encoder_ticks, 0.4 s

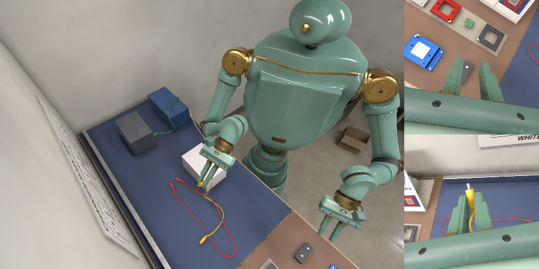R joints 26 15 -25 132 34 -132 84, 489 -220 1116, 78 -25 -58, -30 -96 1, 10. L joints 22 32 -26 124 54 -103 62, 485 206 1015, 64 -11 -76, -17 -99 1, 24. Torso joints 419. Base. Camera 798 -79 1778, -58 -25 -77, -36 93 -3
2347,2214,1760,3545,2438,544,3009,10,2297,2415,1750,3458,2658,879,2753,24,419,0,0,2048

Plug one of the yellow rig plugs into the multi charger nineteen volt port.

2347,2212,1759,3546,2438,542,3009,0,2295,2416,1751,3460,2658,880,2753,24,419,-34,15,2008
